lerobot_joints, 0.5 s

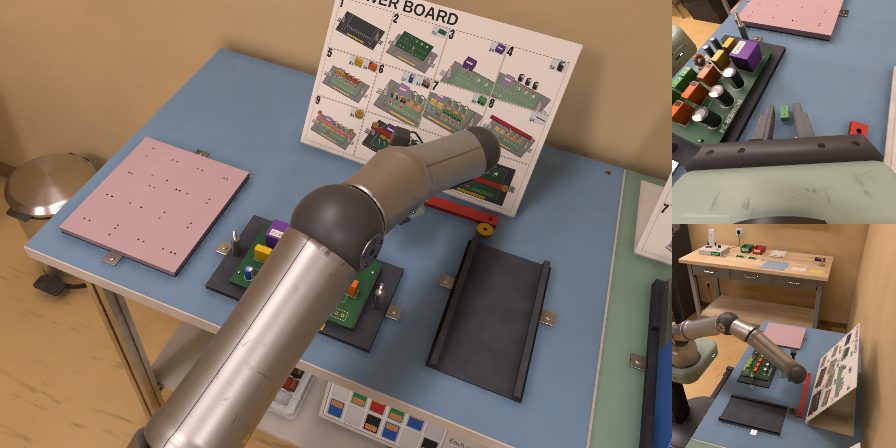R joints 12 57 -4 59 41 103 44, 623 -2 20, -35 71 -61, 90 44 -1, 26. Torso joints 410. Base. Camera -12 -209 760, 61 22 -76, 40 -91 6
{"j1.pos": 11.5, "j2.pos": 56.5, "j3.pos": -4.5, "j4.pos": 58.6, "j5.pos": 41.2, "j6.pos": 102.8, "j7.pos": 44.3, "grip.pos": 24, "t1.pos": 409.9, "forward.pos": 0.0, "left.pos": 0.0, "turn_left.pos": 0.0}

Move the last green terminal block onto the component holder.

{"j1.pos": 11.6, "j2.pos": 57.4, "j3.pos": -4.4, "j4.pos": 59.3, "j5.pos": 41.1, "j6.pos": 101.5, "j7.pos": 43.3, "grip.pos": 24, "t1.pos": 409.9, "forward.pos": 0.0, "left.pos": 0.2, "turn_left.pos": 0.0}
